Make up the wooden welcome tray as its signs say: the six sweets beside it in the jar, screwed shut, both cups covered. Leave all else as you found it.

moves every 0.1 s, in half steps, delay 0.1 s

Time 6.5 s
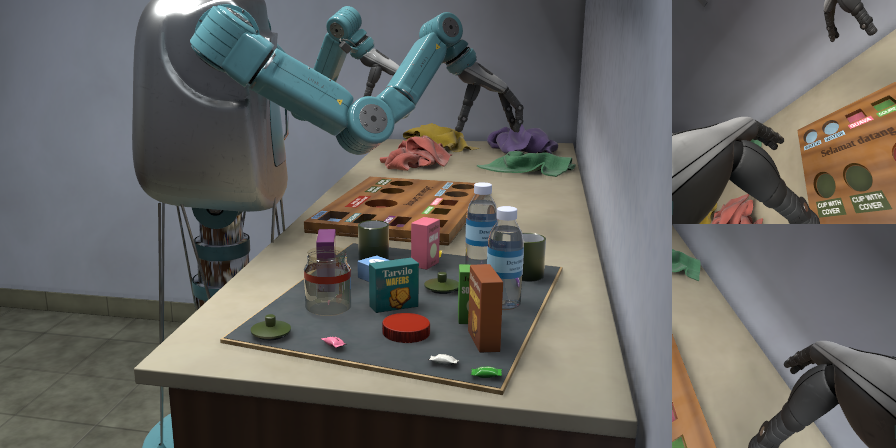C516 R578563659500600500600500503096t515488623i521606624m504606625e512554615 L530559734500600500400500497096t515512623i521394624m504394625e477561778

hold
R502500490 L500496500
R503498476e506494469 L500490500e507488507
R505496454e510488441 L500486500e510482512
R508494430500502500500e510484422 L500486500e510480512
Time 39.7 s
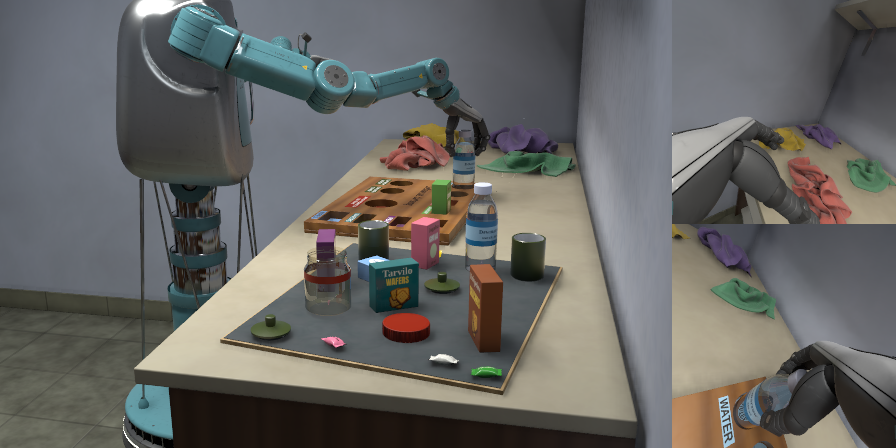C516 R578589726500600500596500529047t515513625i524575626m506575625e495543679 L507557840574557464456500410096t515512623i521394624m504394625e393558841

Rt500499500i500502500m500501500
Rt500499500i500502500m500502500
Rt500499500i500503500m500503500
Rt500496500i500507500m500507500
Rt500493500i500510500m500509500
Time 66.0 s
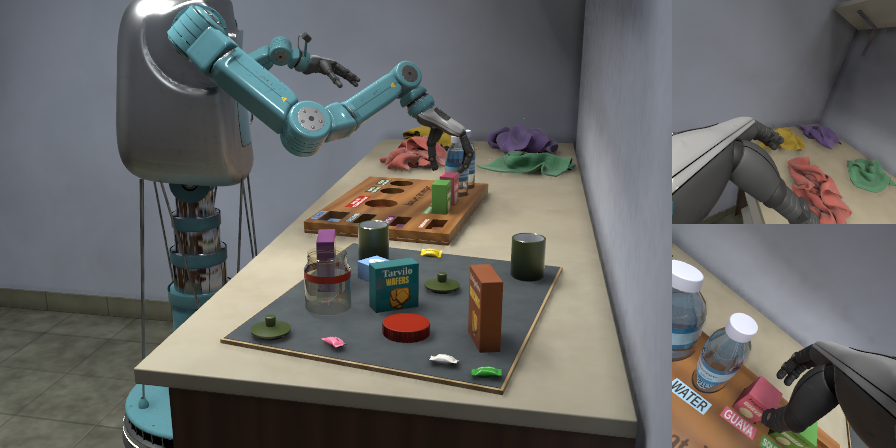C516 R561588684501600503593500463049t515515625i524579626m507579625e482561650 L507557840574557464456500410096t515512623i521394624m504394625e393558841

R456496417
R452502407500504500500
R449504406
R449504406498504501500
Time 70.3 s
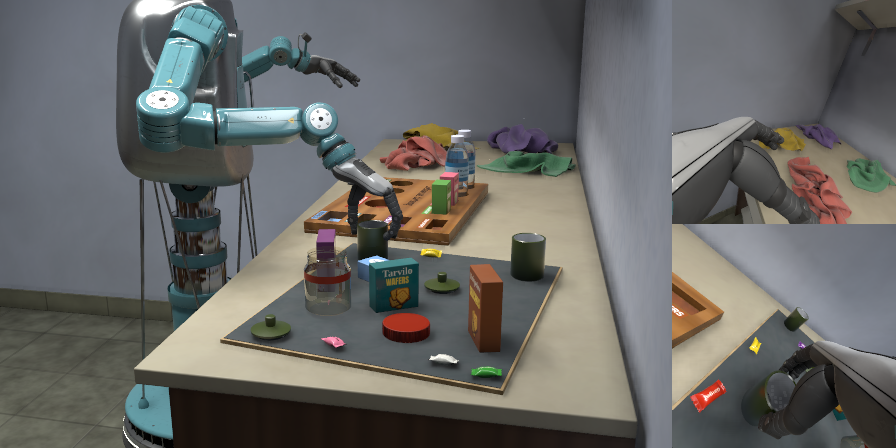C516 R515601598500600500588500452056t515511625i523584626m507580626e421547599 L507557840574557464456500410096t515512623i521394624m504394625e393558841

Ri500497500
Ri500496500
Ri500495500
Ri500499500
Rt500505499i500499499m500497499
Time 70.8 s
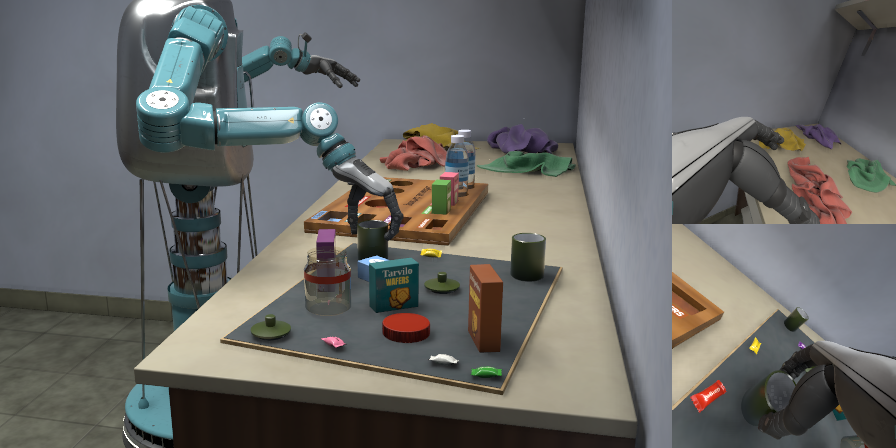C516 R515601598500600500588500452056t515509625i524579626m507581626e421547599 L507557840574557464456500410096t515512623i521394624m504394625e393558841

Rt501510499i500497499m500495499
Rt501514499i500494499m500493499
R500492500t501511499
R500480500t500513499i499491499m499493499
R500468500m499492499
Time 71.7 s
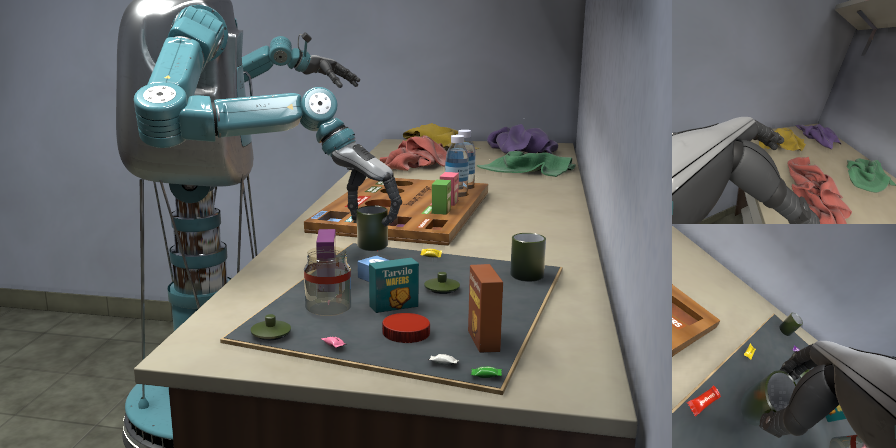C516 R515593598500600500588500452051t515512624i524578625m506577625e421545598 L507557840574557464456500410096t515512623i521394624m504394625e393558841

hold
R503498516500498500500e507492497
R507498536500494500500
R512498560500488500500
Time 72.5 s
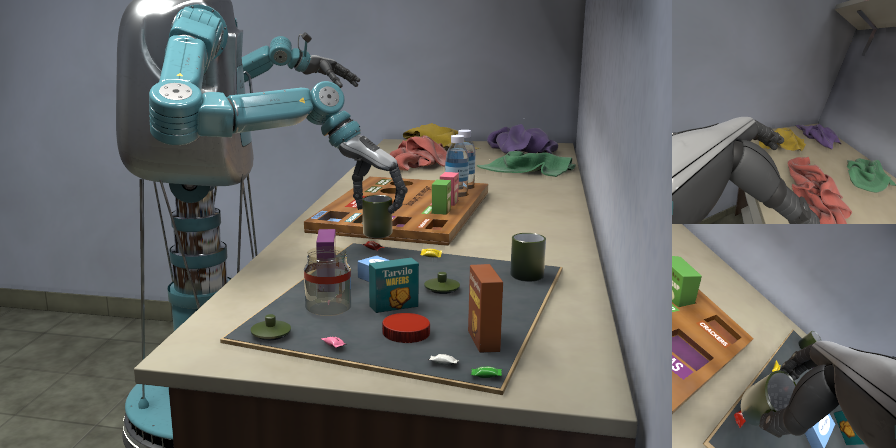C516 R518593618500600499594500465051t515512625i524578625m506577625e427544597 L507557840574557464456500410096t515512623i521394624m504394625e393558841

R520496603500474500500
R517498602501472502500
R517498602500470500500
R518496599502470499500
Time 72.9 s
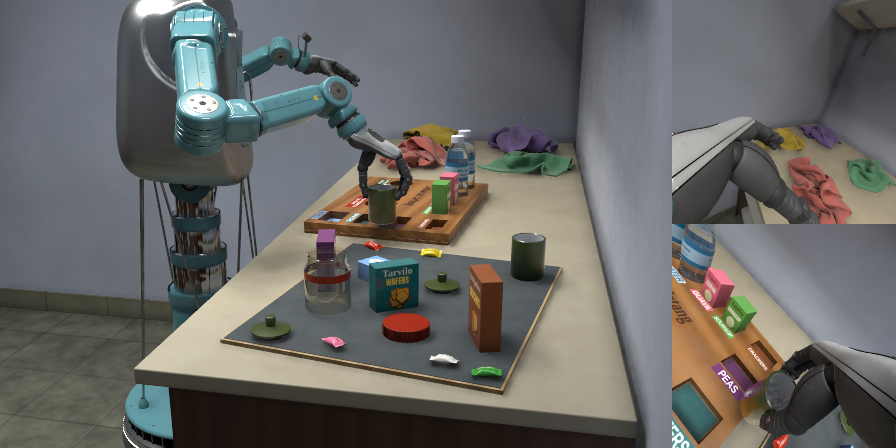C516 R522592639499600499599500484051t515512625i524578625m506577625e437549601 L507557840574557464456500410096t515512623i521394624m504394625e393558841

R518496599502470499500
R517496597500470500500
R517496597500470500500
R517496597500470500500
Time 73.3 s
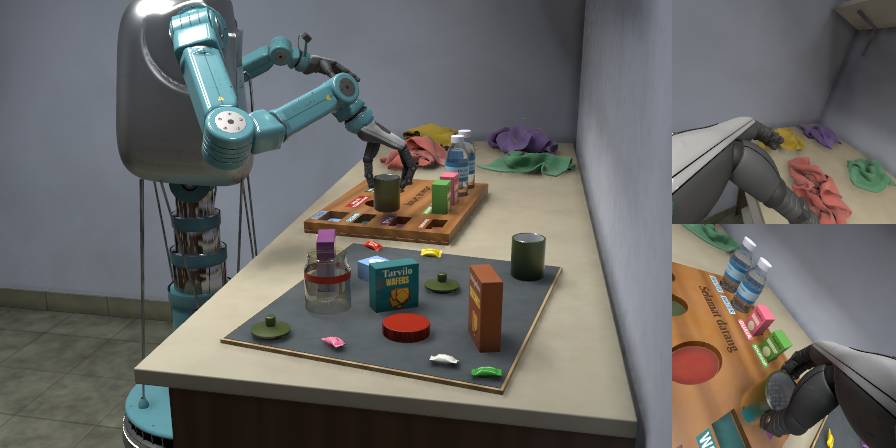C516 R526592660500600498600500506051t515512625i524578625m506577625e448558609 L507557840574557464456500410096t515512623i521394624m504394625e393558841

R517498597500468500500
R516498596500468500500
R517496597500470500500
R517496597502470499500
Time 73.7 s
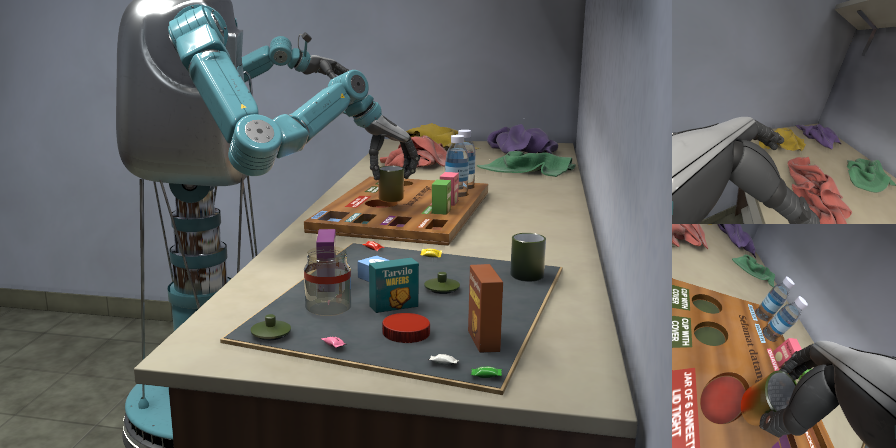C516 R530591681500600498596500529051t515512625i524578625m506577625e459564621 L507557840574557464456500410096t515512623i521394624m504394625e393558841

R517496597502470499500
R518496599500472500500
R519496601500472500500
R517496602500472500500
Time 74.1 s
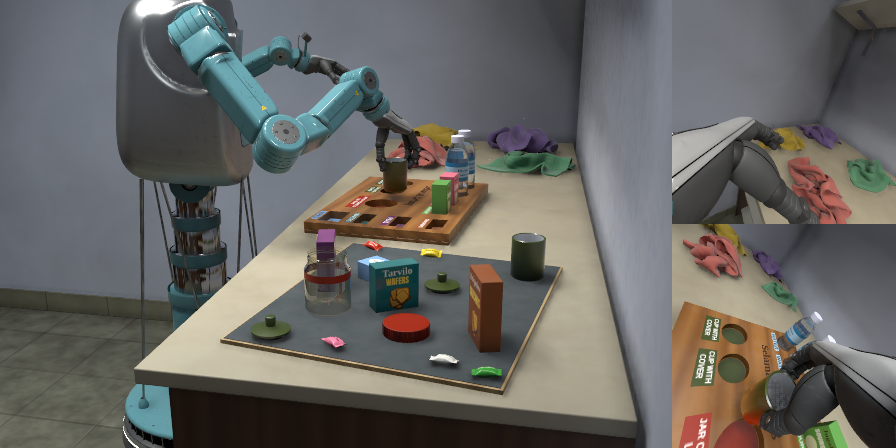C516 R534591702501600498588501548051t515512625i524578625m506577625e470566634 L507557840574557464456500410096t515512623i521394624m504394625e393558841

R517498602500472500500
R518498604500474500500
R518498604502478499500
R516502596502480499500
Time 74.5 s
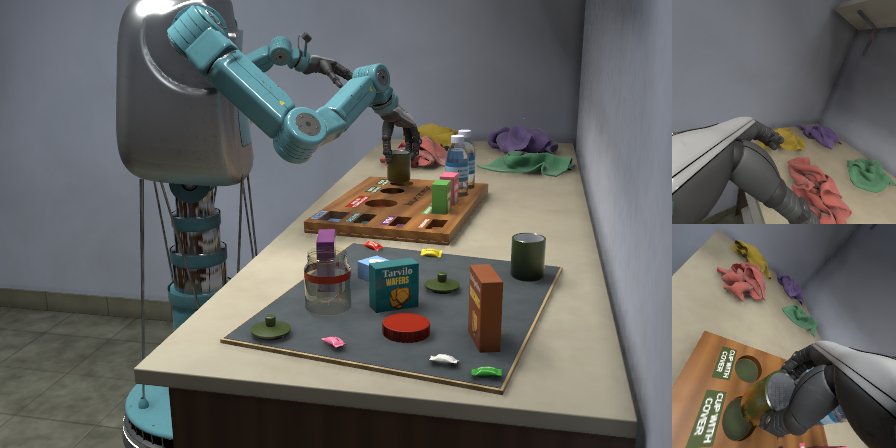C516 R537590724500600498576501565051t515512625i524578625m506577625e479564650 L507557840574557464456500410096t515512623i521394624m504394625e393558841

R514510581502484499500
R508520553500490500500
R505522526500494500500
R501516508
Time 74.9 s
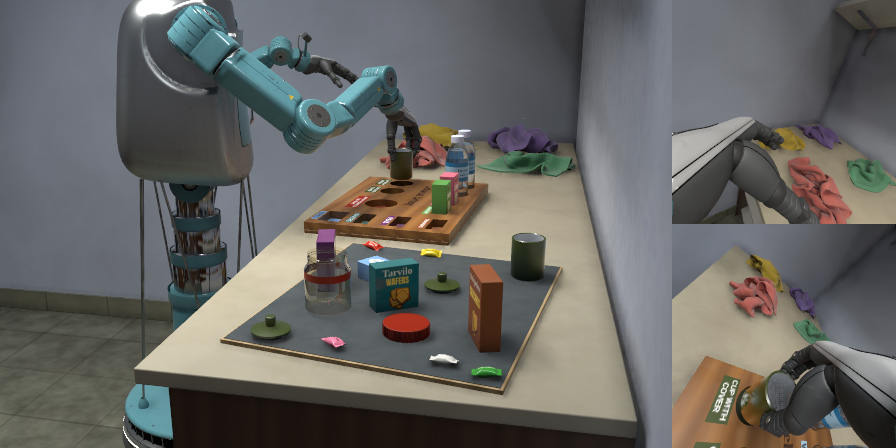C516 R540593739500600498569501572051t515512625i524578625m506577625e484562664 L507557840574557464456500410096t515512623i521394624m504394625e393558841

hold
hold
hold
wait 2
R499508498501500497500
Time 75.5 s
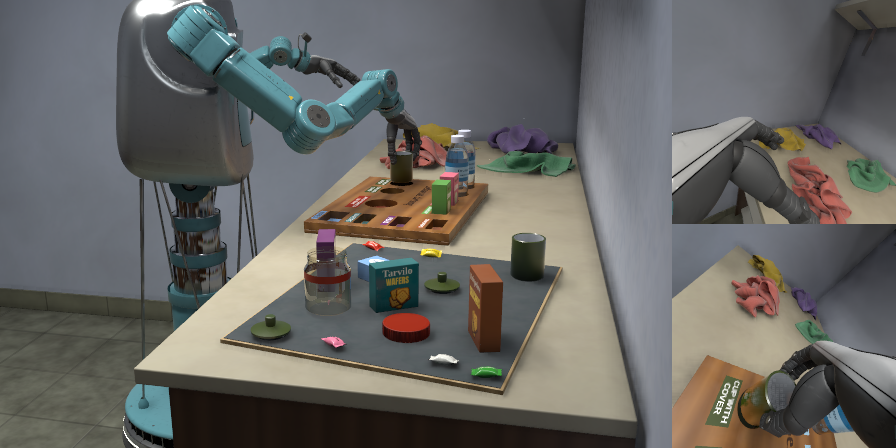C516 R540595739501600498569501573051t515512625i524578625m506577625e483562665 L507557840574557464456500410096t515512623i521394624m504394625e393558841

R500516496
R500520496
R499520498
R498520501t500514498m501493498
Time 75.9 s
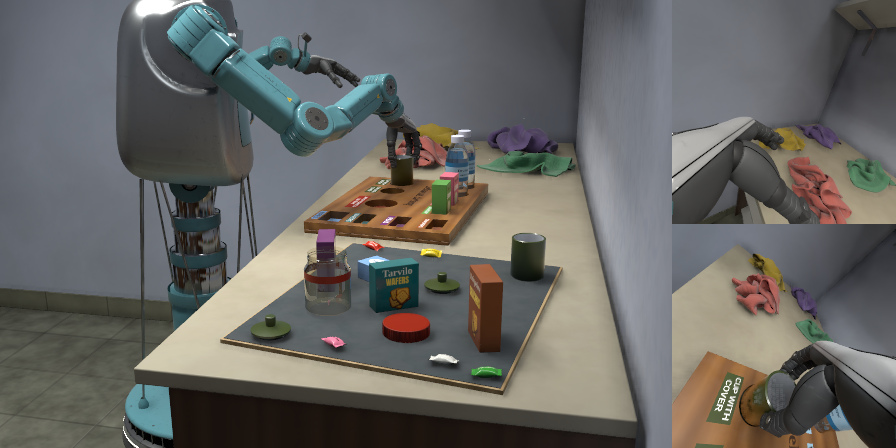C516 R540597739502600498569500573051t515512625i524578625m506577625e482563664 L507557840574557464456500410096t515512623i521394624m504394625e393558841

R500516500
R501508502
hold
hold
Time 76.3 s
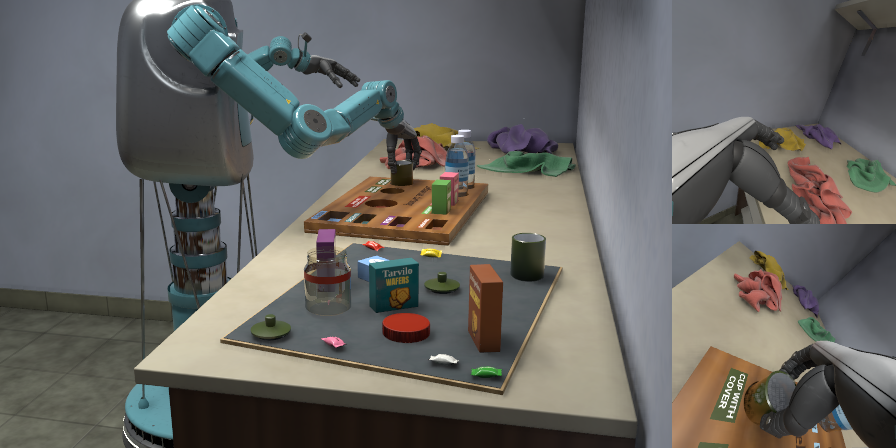C516 R540601739502600498569500573051t514511624i524577625m507577625e481564664 L507557840574557464456500410096t515512623i521394624m504394625e393558841

hold
Rt501508500i499497500m500497499
Rt500501500i500500501m500499500
Rt500499500i500501500m500501500
Rt500499500i500501500m500502500
Rt500498500i500502499m500502500
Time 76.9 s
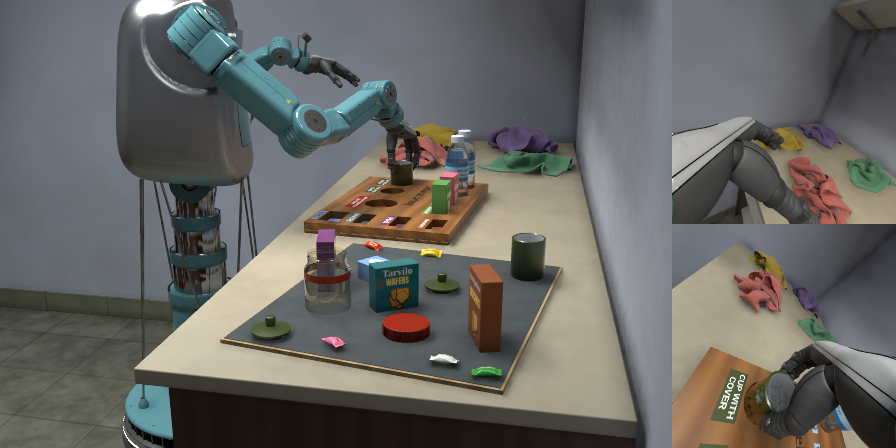C516 R540601739502600498569500573053t514510624i524578626m507578625e481564664 L507557840574557464456500410096t515512623i521394624m504394625e393558841

Rt500498500i500503500m500503500
Rt501493500i500509500m500509500
Rt501496500
Rt501498500
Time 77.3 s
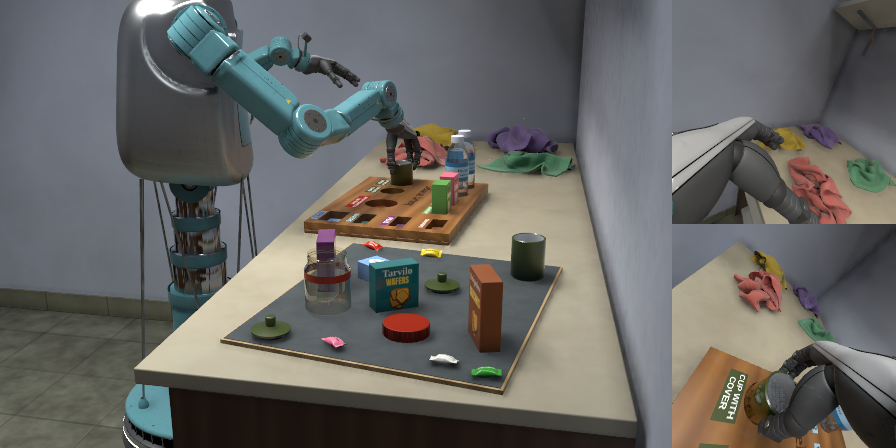C516 R540601739502600498569500573065t514505624i524585626m507585625e481564664 L507557840574557464456500410096t515512623i521394624m504394625e393558841

hold
R500492500t500501500
R500476500
R498462495500502500500
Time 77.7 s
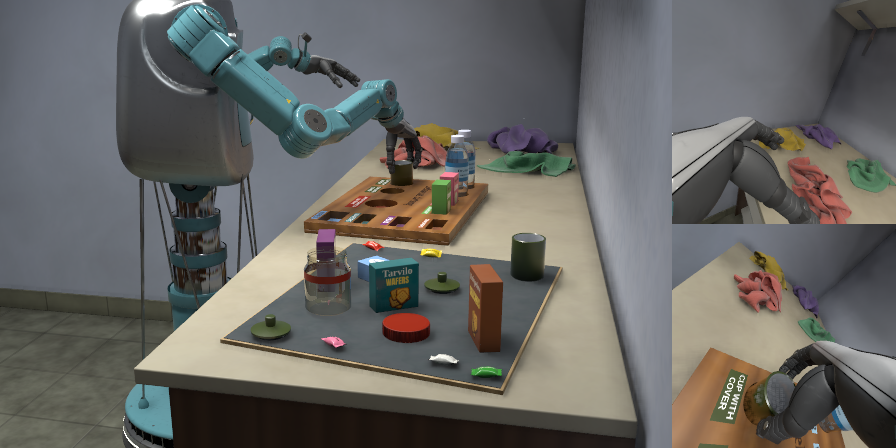C516 R540600739502600498569500573068t515505624i524588625m507588625e481564664 L507557840574557464456500410096t515512623i521394624m504394625e393558841

R496454486500504500500
R490458467500510500500t500506500i500495500m499494500
R481468438500514500500t500512500i500489500m499489500e493502446
R475482415500520500500t500512500i500488500m500488500
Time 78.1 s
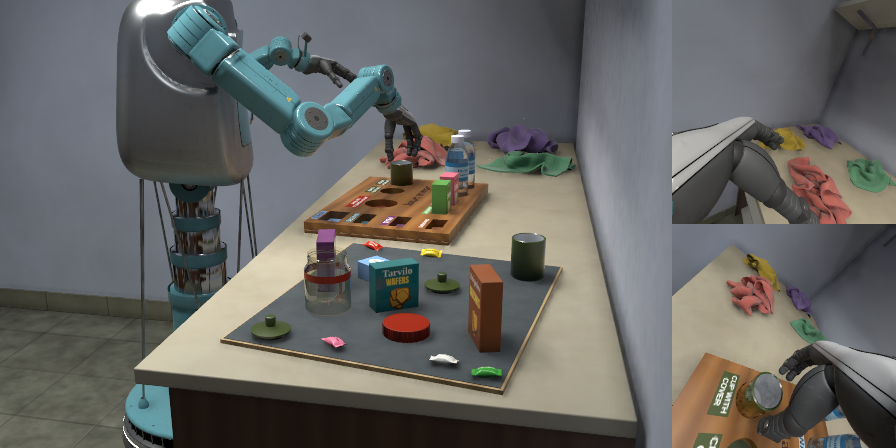C516 R538591734502600498572500569061t515508624i524585625m506585625e483563661 L507557840574557464456500410096t515512623i521394624m504394625e393558841

R472490403499524503500t500511500i500488500m500488500
R469494402499526503500t500510500i500495500m500495500
R472496403500526500500t500502500i500495500m500495500
R472498403500528500500t500503500i500496500m500496500
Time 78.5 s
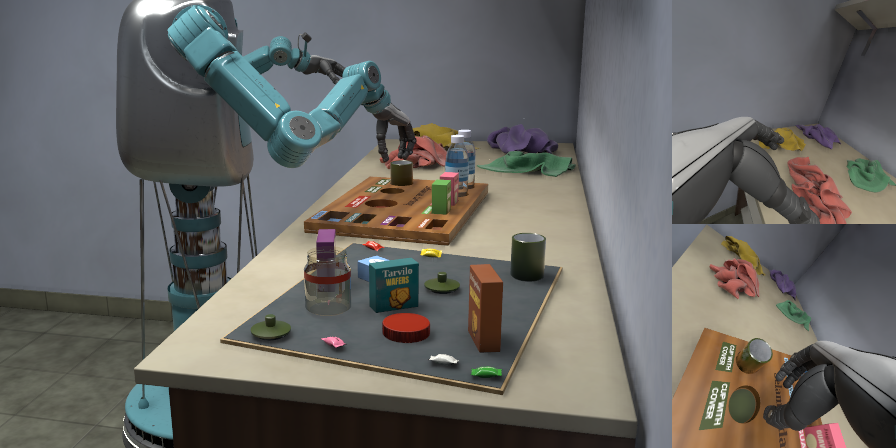C516 R532588714502600498583500556035t515522624i524573626m506572625e477565645 L507557840574557464456500410096t515512623i521394624m504394625e393558841

R470498404498530501500t500501500i500498500m500499500
R471496406498530501500t501507499i500497499m500497499
R472496407501530502500t500501500i500499500m500499500
R473496409501530502500t500504499i500497499m500497499
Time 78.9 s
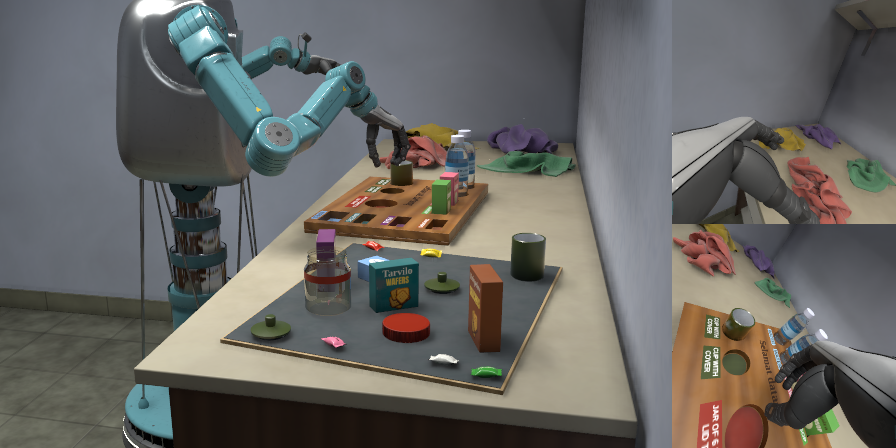C516 R526588693501600498593499536028t515525624i524568625m506569625e466566631 L507557840574557464456500410096t515512623i521394624m504394625e393558841

R473498409500532500500t500499500i500501500m500500501
R474498408498532501500i500501500
R473496411498532501500
R474496413500532500500
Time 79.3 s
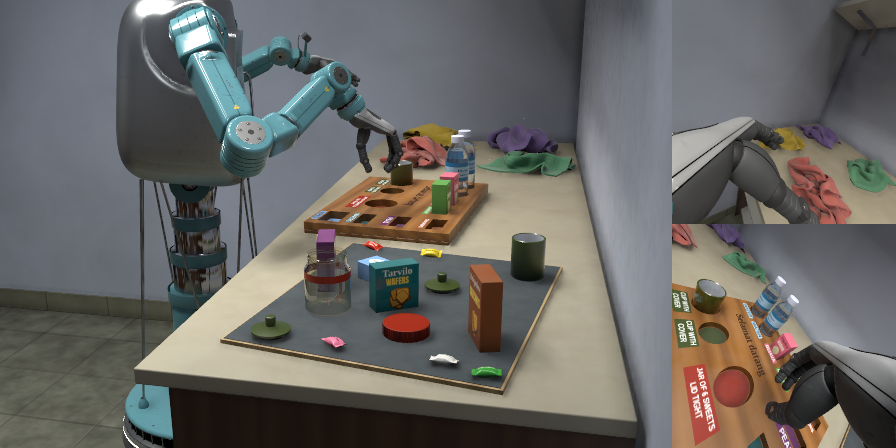C516 R521587674501600498599500514028t515525624i524569625m506568626e455564618 L507557840574557464456500410096t515512623i521394624m504394625e393558841

R474498413500532500500e448464447
R474498413500534500500
R473496411500534500500
R474496413501532502500
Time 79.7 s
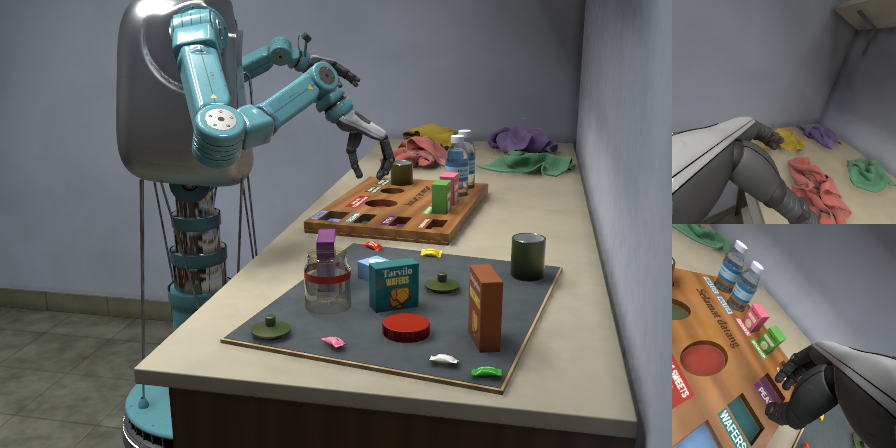C516 R515586656501600499599499490028t515525624i524569625m506569626e444557607 L507557840574557464456500410096t515512623i521394624m504394625e393558841

R474496413499532503500
R474496413498534501500
R472496414500534500500
R472498414500532500500
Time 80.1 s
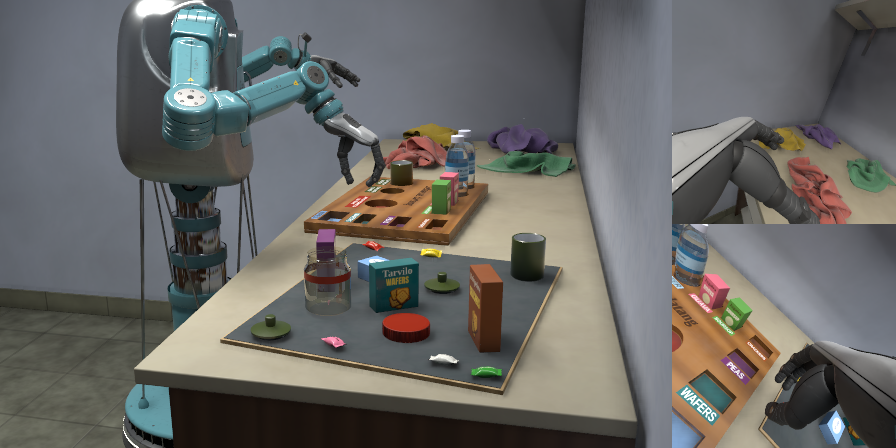C516 R509585637500600499594500466028t515525624i524569625m506569626e432546598 L507557840574557464456500410096t515512623i521394624m504394625e393558841

R473498411498532501500
R473496411498534501500
R473496411498534501500
R473496409500532500500
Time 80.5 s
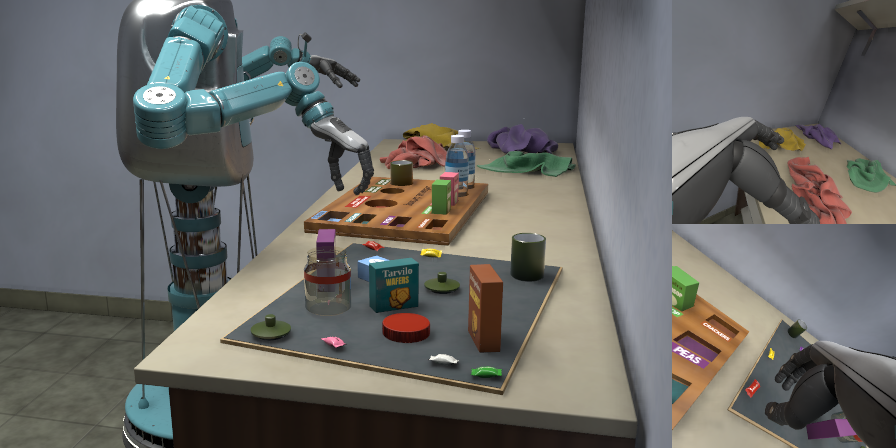C516 R504584619499600500583500445028t515525624i524569625m506569626e420545598 L507557840574557464456500410096t515512623i521394624m504394625e393558841

R473498409500532500500
R473498409498532501500
R473496409497532499500
R472496407497530499500e477502508
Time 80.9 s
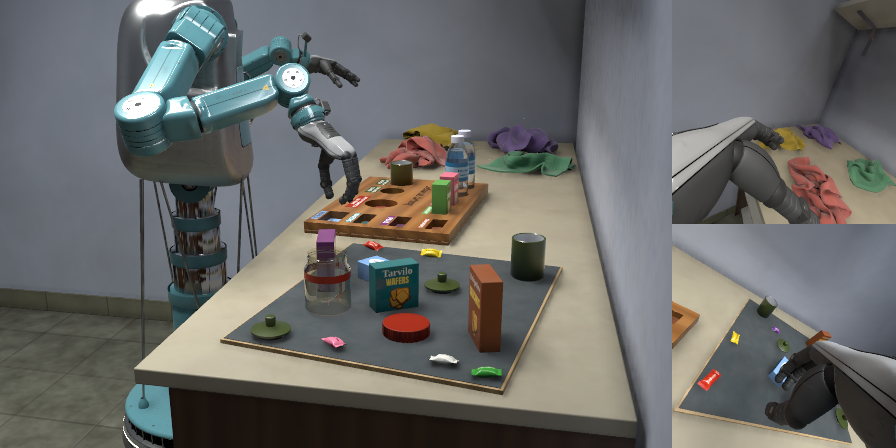C516 R498584599499600500568500427028t515525624i524569625m506569626e411549601 L507557840574557464456500410096t515512623i521394624m504394625e393558841

R471496406498530501500e482498504
R470496404500530500500e490498502
R472496403500528500500
R471496401498526501500
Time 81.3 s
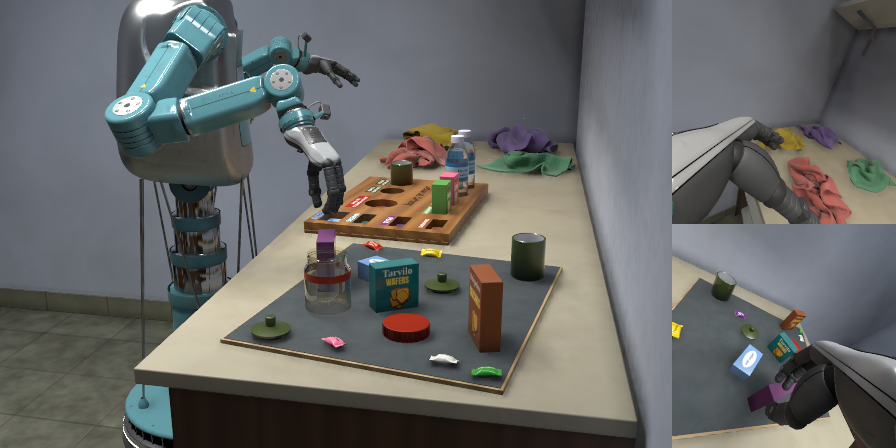C516 R492583579500600500550500414028t515525624i524569625m506569626e407550603 L507557840574557464456500410096t515512623i521394624m504394625e393558841

R471496401498526501500
R470496399499524498500
R470494398499522498500e507486490
R470494398498518501500
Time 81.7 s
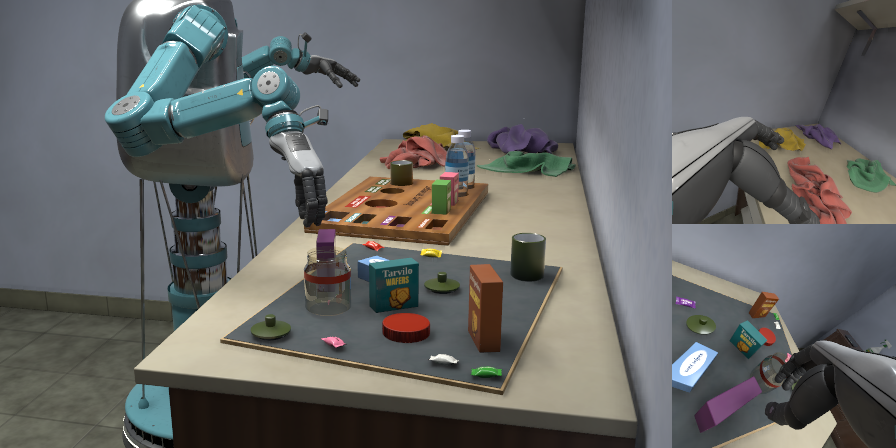C516 R485582558500600501534501406028t515525624i524569625m506569626e408549602 L507557840574557464456500410096t515512623i521394624m504394625e393558841

R469496396
R469498396
R468500394
R470512399
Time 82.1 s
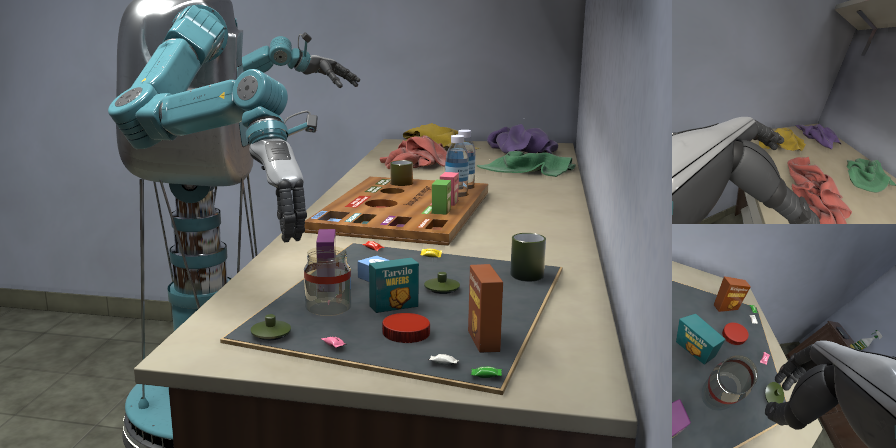C516 R479581536500600501528501404028t515525624i524569625m506569626e411545600 L507557840574557464456500410096t515512623i521394624m504394625e393558841

R473536409
R479560428
R489578455e529498496
R495578478
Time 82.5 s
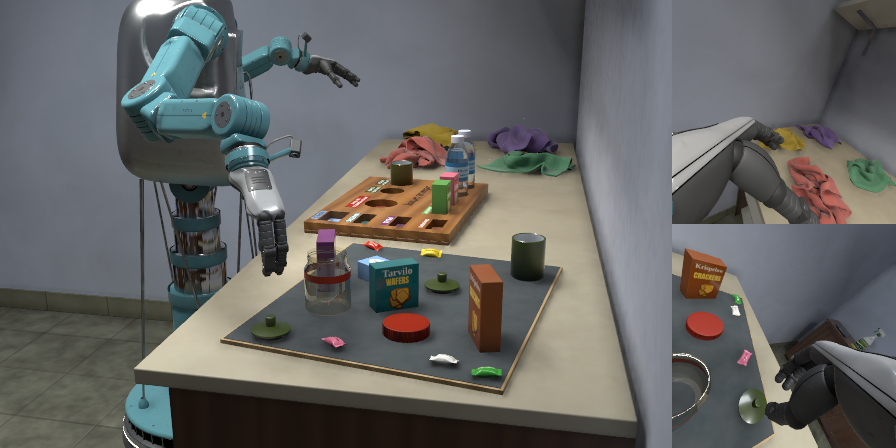C516 R473590518500600501528501404029t515525624i524569625m506569626e418542597 L507557840574557464456500410096t515512623i521394624m504394625e393558841

R499560492
R502536499
R503516501
hold
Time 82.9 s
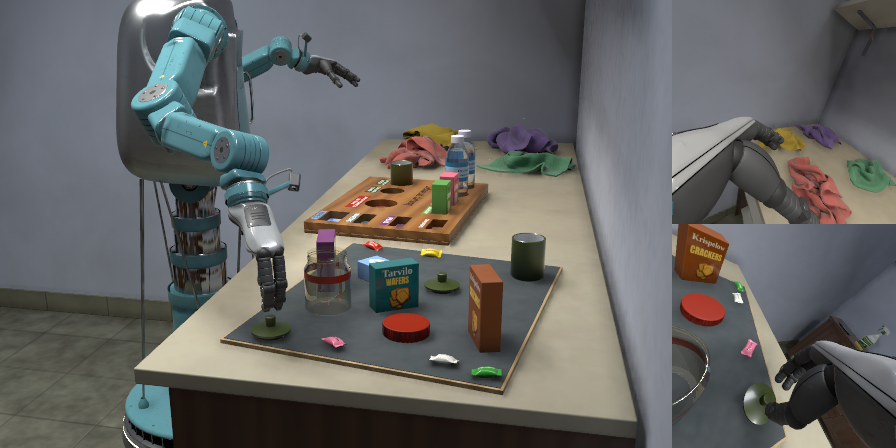C516 R473601517500600500528500404029t515525624i524569625m506569626e422544597 L507557840574557464456500410096t515512623i521394624m504394625e393558841

R500500500
hold
R500506500
R500516500
R497524499
R497528499
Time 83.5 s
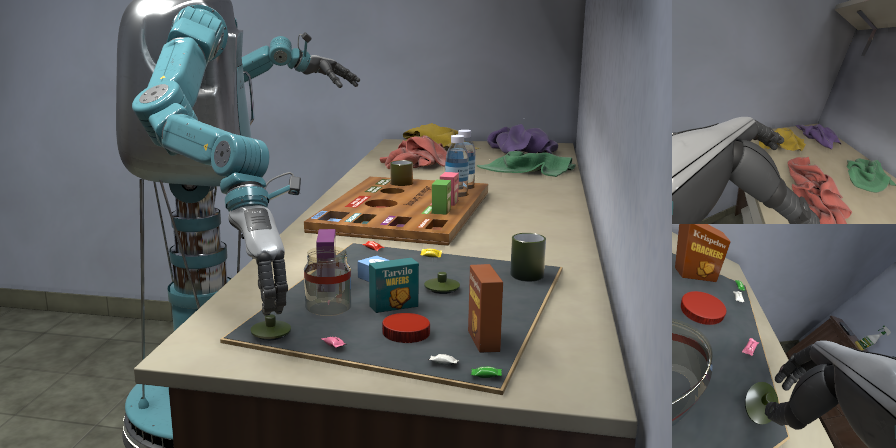C516 R473603517500600500528500404029t515525624i524569625m506569626e422544597 L507557840574557464456500410096t515512623i521394624m504394625e393558841

R500526500
R500522500
R500514500
hold
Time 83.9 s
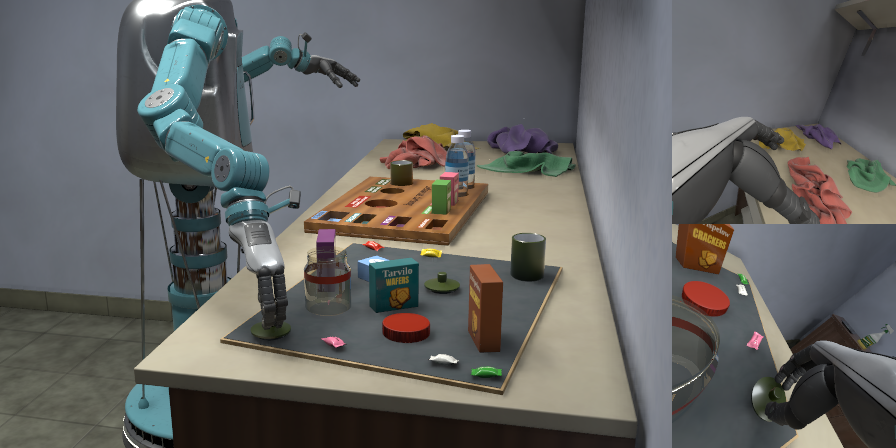C516 R473608516500600500528500404029t515525624i524569625m506569626e424546598 L507557840574557464456500410096t515512623i521394624m504394625e393558841

hold
Rt500502500i500499500m500496499
Rt500504500i500496500m500494499
hold
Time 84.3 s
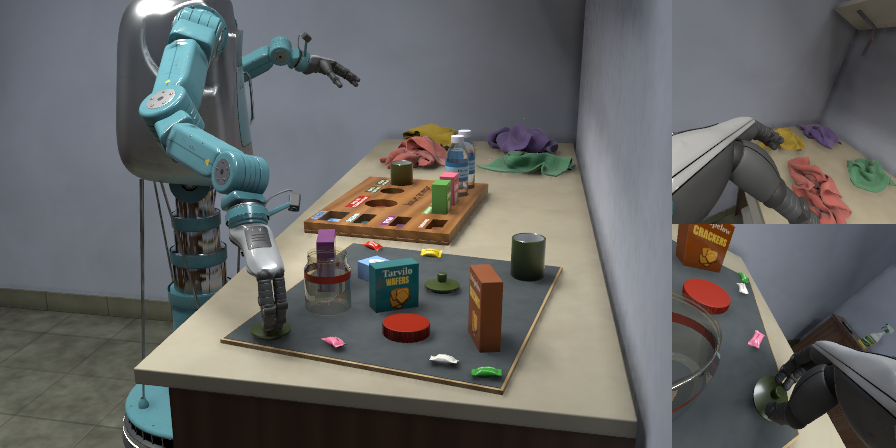C516 R473609517500600500528500404026t515526624i524568625m506566625e425546598 L507557840574557464456500410096t515512623i521394624m504394625e393558841

Rt500503500i500496500m500495500
Rt500503500i500496500m500496500
Rt500503500i500496500m500496500
Rt500503500i500496500m500496500
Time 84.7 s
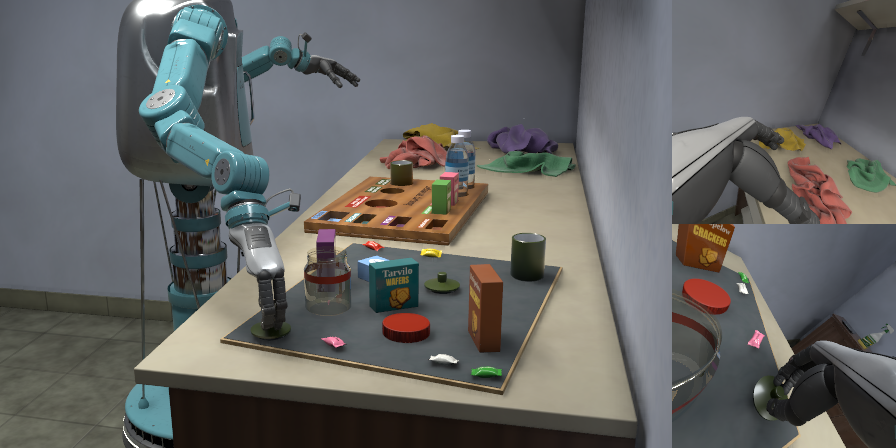C516 R473609517500600500528500404016t516530624i524563625m506560625e425546598 L507557840574557464456500410096t515512623i521394624m504394625e393558841

Rt500503500i500496500m500496500
Rt499503500i500496500m500496500
Rt499499500i500496500m500495500
Rt500502500i500499500m500499500
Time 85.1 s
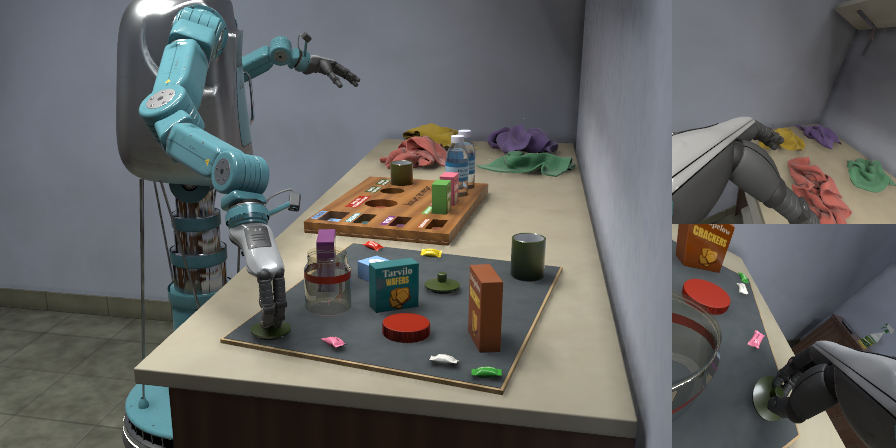C516 R473609516500600500528500404010t515532624i524559625m506556625e425546598 L507557840574557464456500410096t515512623i521394624m504394625e393558841

Rt501509498i499498499m500498498
Rt502515495i499496498m500496497
Rt502516495i499494498m499494497
R500498500t501515495i499492497m499493497
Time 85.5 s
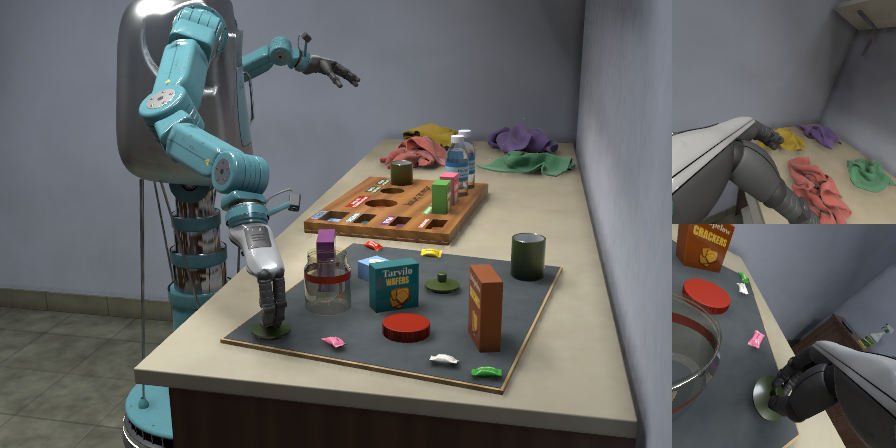C516 R473609517500600500528500404008t516534624i524559625m507556625e425546598 L507557840574557464456500410096t515512623i521394624m504394625e393558841

R500488500
R500476500i498491497
R502464499m500495498
R502462499
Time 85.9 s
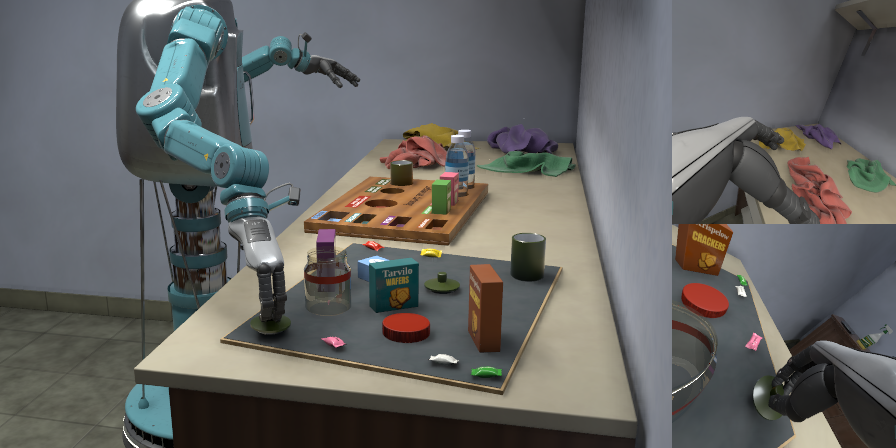C516 R473606517500600500528500404006t516535624i524559625m506554624e423546598 L507557840574557464456500410096t515512623i521394624m504394625e393558841

R500476500
hold
hold
hold
R500482500500498500500
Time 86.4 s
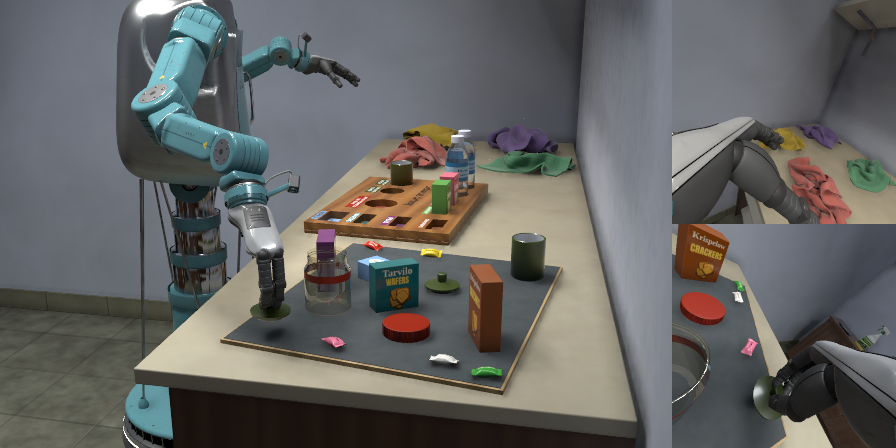C516 R473602516500600500528500404006t516535624i524559625m506554624e422544597 L507557840574557464456500410096t515512623i521394624m504394625e393558841

R501462502500494500500
R501438508500490500500
R507422521500486500500
R514422546500482500500
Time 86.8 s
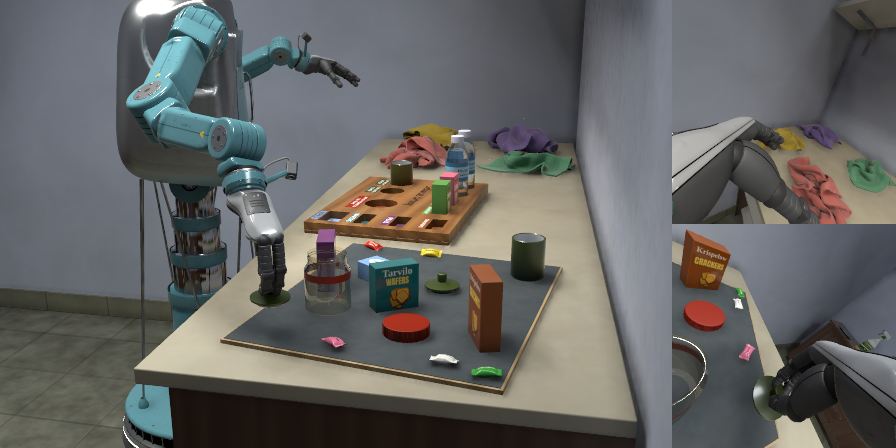C516 R473594517500600500532500405006t516535624i524559625m506554624e419542597 L507557840574557464456500410096t515512623i521394624m504394625e393558841

R520436570500480500500
R527460589500480500500e456514515
R531484598502478499500e460516518
R531498604502476499500
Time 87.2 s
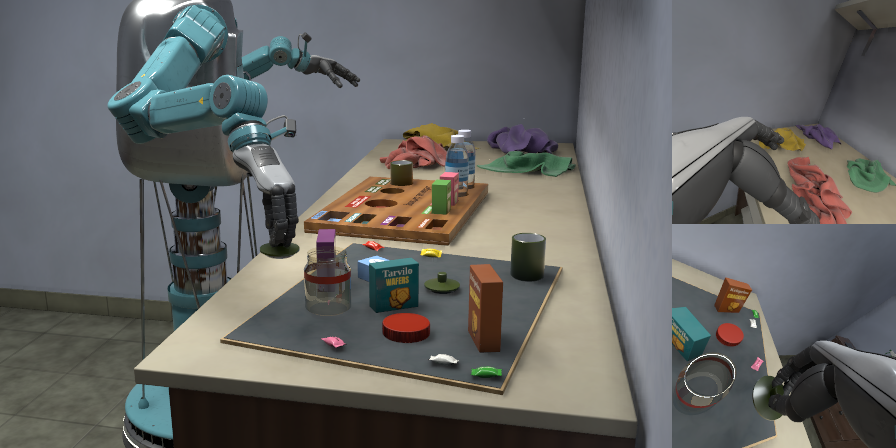C516 R477581530500600499545499411006t516535624i524559625m506554624e410543599 L507557840574557464456500410096t515512623i521394624m504394625e393558841

R531502604502476499500
R531502604502474499500
R533504603503474501500
R533504603503474501500e486506508
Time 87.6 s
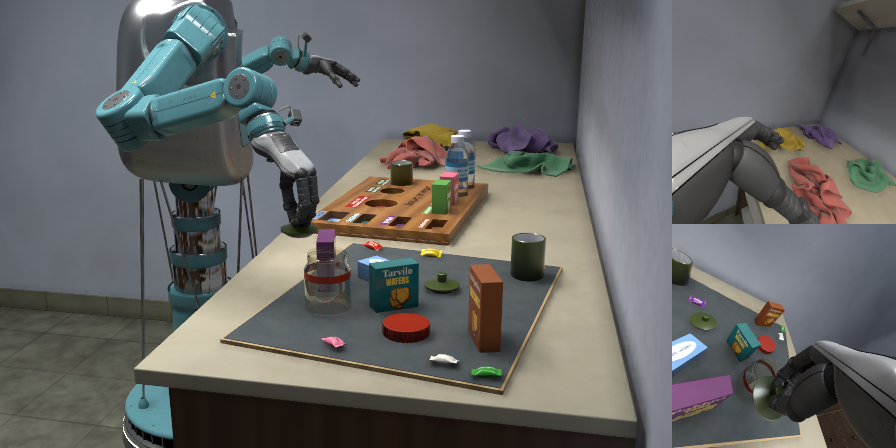C516 R483580552501600499560499420006t516535624i524559625m506554624e404547603 L507557840574557464456500410096t515512623i521394624m504394625e393558841

R532502602502472499500e489504505
R530502601502472499500e494504505
R531502600502472499500e499504503
R531500600502472499500e505500498
